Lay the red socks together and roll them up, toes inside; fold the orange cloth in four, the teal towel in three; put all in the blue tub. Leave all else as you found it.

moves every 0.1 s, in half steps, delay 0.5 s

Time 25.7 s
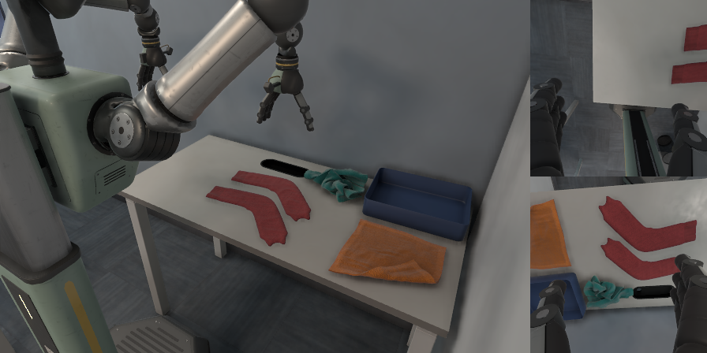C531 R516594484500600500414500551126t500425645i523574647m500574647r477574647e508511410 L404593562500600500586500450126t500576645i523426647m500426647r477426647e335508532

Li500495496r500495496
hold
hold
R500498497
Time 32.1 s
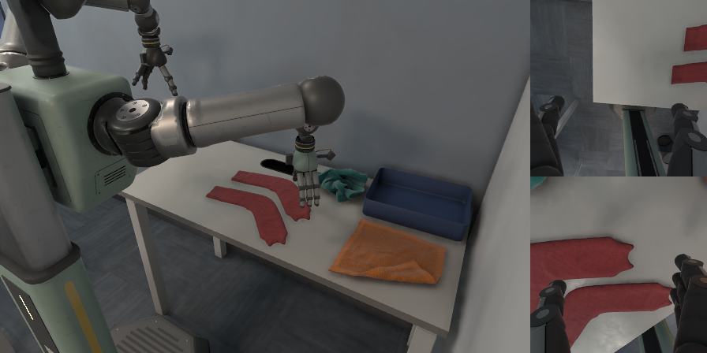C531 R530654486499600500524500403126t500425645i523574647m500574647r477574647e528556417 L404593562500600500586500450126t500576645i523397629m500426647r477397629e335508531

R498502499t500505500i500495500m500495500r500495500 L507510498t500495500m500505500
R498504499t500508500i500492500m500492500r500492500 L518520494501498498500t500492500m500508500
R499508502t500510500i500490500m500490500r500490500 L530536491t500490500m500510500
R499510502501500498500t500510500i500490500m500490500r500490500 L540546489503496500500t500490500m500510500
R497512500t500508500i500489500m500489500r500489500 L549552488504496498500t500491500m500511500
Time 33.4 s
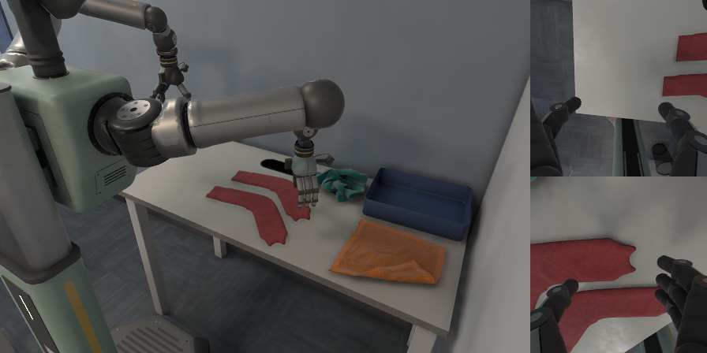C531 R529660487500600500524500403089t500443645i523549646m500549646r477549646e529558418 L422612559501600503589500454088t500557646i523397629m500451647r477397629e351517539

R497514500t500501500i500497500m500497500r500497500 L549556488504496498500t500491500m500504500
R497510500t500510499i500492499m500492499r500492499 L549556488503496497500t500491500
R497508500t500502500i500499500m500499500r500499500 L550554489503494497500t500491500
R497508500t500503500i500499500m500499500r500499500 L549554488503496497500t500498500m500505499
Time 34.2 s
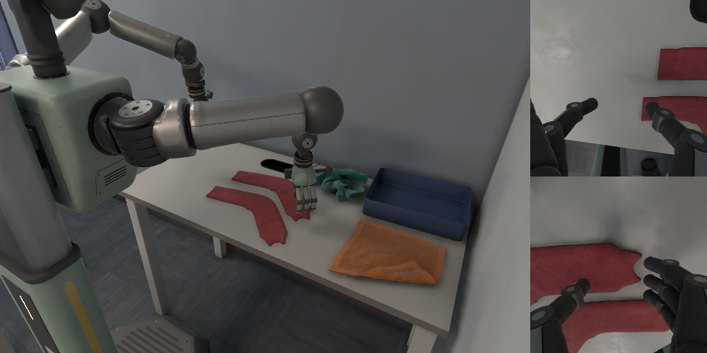C531 R529668488500600502524502403058t500459645i523535646m500535646r477535646e529562420 L445637555503600507592500460053t500539645i523397629m500468647r477397629e375533541

R497506500 L549554488505496497500t500499500i500496496m500495501r500496496
R497506497 L549554488504496498500i500496496r500496496
R497508497 L549554488503496497500e551564472
R498510499 L540548489503496497500e539564478
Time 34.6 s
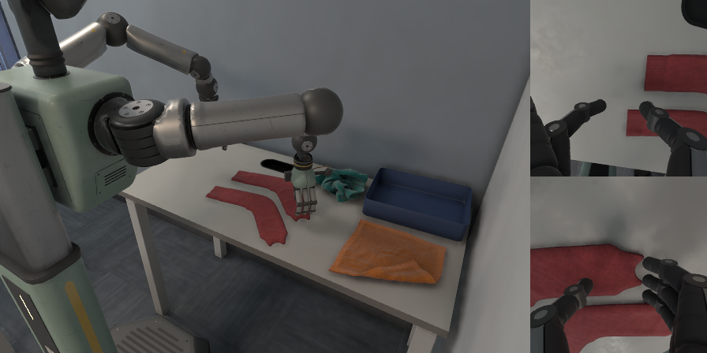C531 R529670488500600502524502403060t500460645i523538647m500538647r477538647e529563421 L457650552504600509593499463043t500534645i523400631m500474645r477400631e387543538

R497508500 L530542491e531558481
R497506500 L517532496501498498500e521548484
R497508500 L508528496e515538491
R498508499 L503526497e511536493
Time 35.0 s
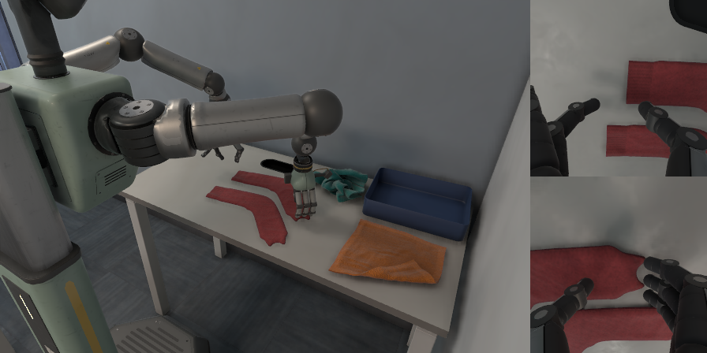C531 R529672488500600502524502403060t500460645i523538646m500538646r477538646e529564421 L467661551505599511594499465046t500533645i523401632m500469646r477401632e398555533

R498506499 L500526500e508536494
R497506497 L497526500e507534495
R498506499 L498522499
L498512499i500496496r500496496
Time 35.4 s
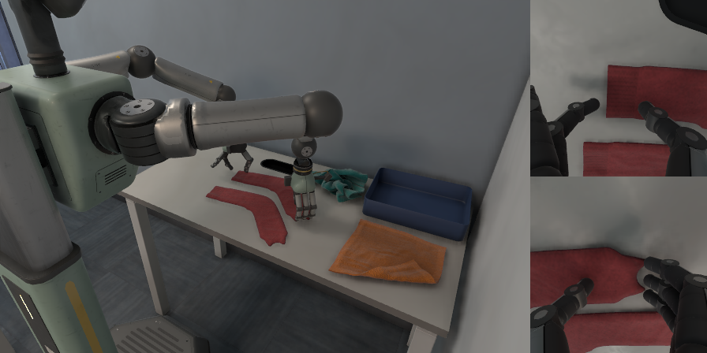C531 R529675488500600502524502403060t500460645i523538646m500538646r477538646e529565422 L473670549506599512594499467047t500533645i523401632m500469646r477401632e402565530

hold
hold
R497500500 L497504500m500500502
R497496500t500502500i500498501m500498500r500498501 L497498500t500499500i500496497r500496497
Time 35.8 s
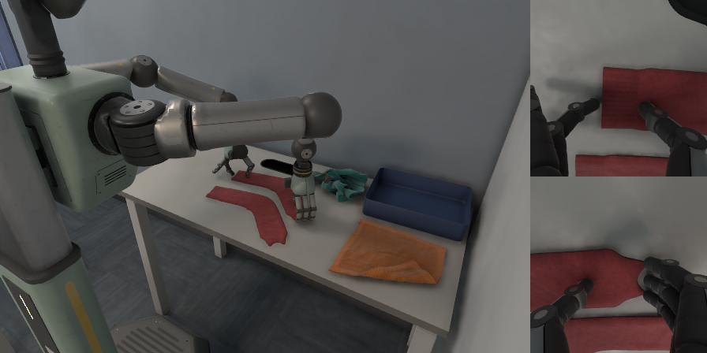C531 R529676488500600502524502403061t500460645i523538646m500538646r477538646e529566423 L474675549506599512594498467047t500533645i523401632m500469646r477401632e403570530

Rt500505500i500495500m500495500r500495500 L498496499t500496500m500504501
Ri500495500r500495500 Lm500505500
R496498502t500505500i500495500m500495500r500495500 L500498497t500496501
R495498503t500505500i500495500m500495500r500495500 L500498497t500496500m500505500
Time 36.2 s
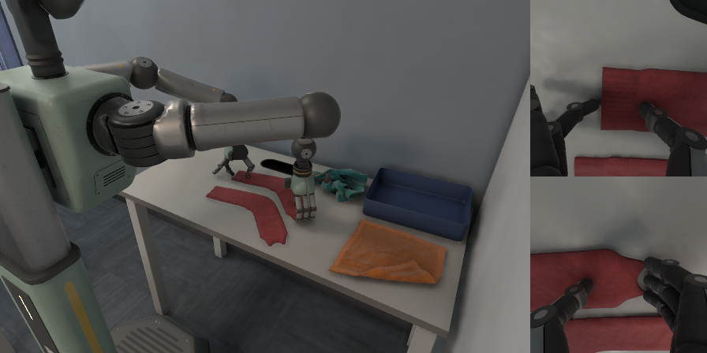C531 R529676488500600501524501403061t500460645i523538646m500538646r477538646e528566423 L474675549506599513594499467047t500533645i523401633m500469646r477401633e403570529

R496498505498500499500t500505500i500495500m500495500r500495500 L503498497502500501500t500495500m500505500
R496498505t500505500i500495500m500495500r500495500 L503498497t500495500m500505500
R496498505t500505500i500495500m500495500r500495500 L503498497t500495500m500505500
R496498505t500505500i500495500m500495500r500495500 L503498497t500495500m500505500
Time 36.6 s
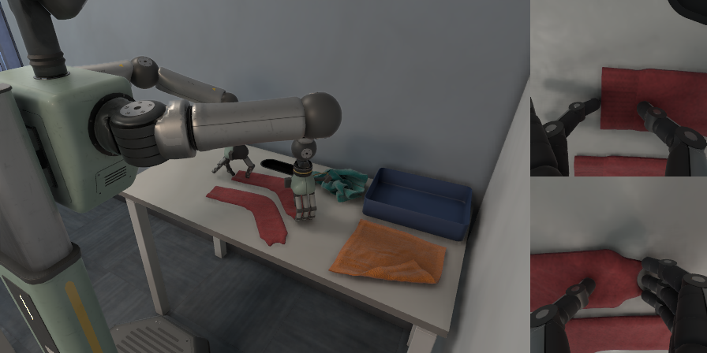C531 R529676488500600502524502403052t500464645i523534646m500534647r477534646e529566423 L474675549506599512594499467040t500530645i523398630m500472647r477398630e403570529

R495498506498500499500t500505500i500495500m500495500r500495500 L504500495502500501500t500495500m500505500
R496498507t500505500i500496500m500495500r500495500 L505500497t500495500m500505500
R496498507t500505500i500496500m500495500r500495500 L505498497t500495500m500505500e514520486
R496498507497500500500t500505500i500496500m500495500r500495500 L503500497500500503500t500496500m500505500
